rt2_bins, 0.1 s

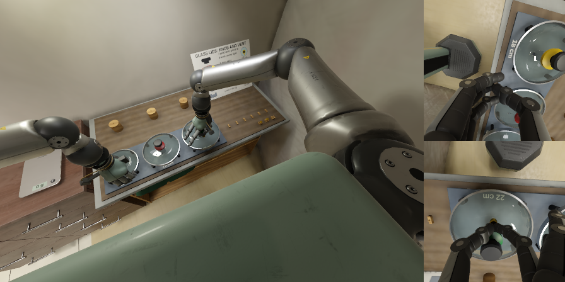R 519 -144 108, 0 2 -100, -20 98 2, 0, tips 0 -9 145, 23 95 136, 0 5 147, -23 94 136. L 407 228 156, 0 0 -100, 98 20 0, 0, tips 0 5 140, 23 7 141, 0 -6 147, -23 7 141. Base. Camera 116 -25 734, 47 -20 -86, -38 -92 0

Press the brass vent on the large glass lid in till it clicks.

0 128 128 127 128 128 128 255 128 128 128 128 128 128 128 128 128 128 130 127 128 128 128 128 128 128 255 128 132 129 128 126 129 128 126 129 128 126 129 128 128 128
